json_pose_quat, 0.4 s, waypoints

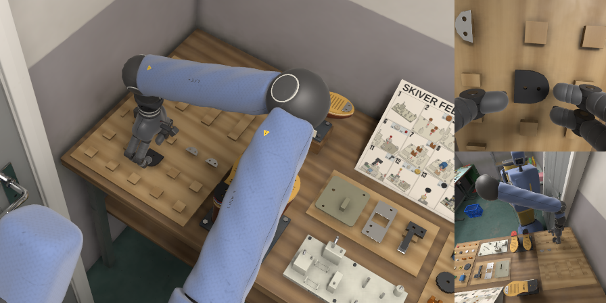R 723 46 55, 1 0 -100, -96 28 -1, 48, tips 0 -36 159, 15 35 160, -15 34 160. Base. Camera -167 -329 1384, 58 10 -81, 28 -96 8
{"arm": {"position": [0.723, 0.046, 0.055], "rotation": [0.002, -0.601, 0.799, -0.002], "gripper": 0.048, "thumb": [0.000, -0.036, 0.159], "index": [0.015, 0.035, 0.160], "middle": [-0.015, 0.034, 0.160]}, "base": [0.000, 0.000, 0.000]}

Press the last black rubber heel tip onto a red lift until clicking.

{"arm": {"position": [0.722, 0.045, 0.022], "rotation": [0.001, -0.604, 0.797, -0.001], "gripper": 0.049, "thumb": [0.000, -0.037, 0.159]}}
